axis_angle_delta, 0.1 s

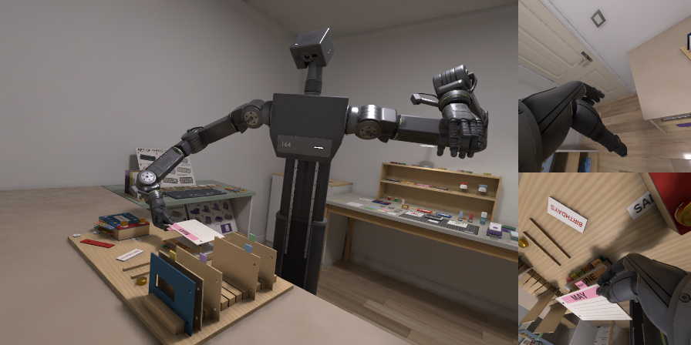R 327 -390 89, 26 96 -12, -5 -12 -99, 0, tips 13 36 104, 20 45 105, 6 45 105, -8 36 47, -19 35 42. L 396 360 419, 0 0 -100, -100 0 0, 81, tips 13 10 103, 18 -89 104, 3 -90 105, -11 -90 102, -24 -88 86. Base. Camera 1102 124 400, -96 -27 -12, -28 95 10

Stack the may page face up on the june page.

right position: 0.0 0.0 -0.9; rotation: -0.72 -0.56 -0.40 0.1; gripper: 0.0; thumb: 0.6 3.8 -2.8; index: -0.5 -2.1 -1.3; middle: -0.2 -2.1 -1.5; ring: 0.0 0.0 0.0; little: 0.0 0.0 0.0
left position: 0.0 0.0 0.0; rotation: -1.00 0.10 0.01 0.1
base: 0.0 0.0 0.0
